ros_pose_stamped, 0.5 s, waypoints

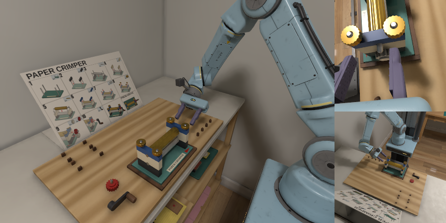R 489 7 922, 0 84 -55, 100 1 0, 50. Camera 207 479 1277, 50 -69 -52, -81 -59 2
pose: {position: {x: 0.4894, y: 0.0072, z: 0.9223}, orientation: {x: -0.619, y: -0.625, z: -0.336, w: 0.336}}
gripper: {position: 0.0500}

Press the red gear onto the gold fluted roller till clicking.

pose: {position: {x: 0.5060, y: 0.0689, z: 0.9723}, orientation: {x: -0.671, y: -0.677, z: -0.213, w: 0.214}}
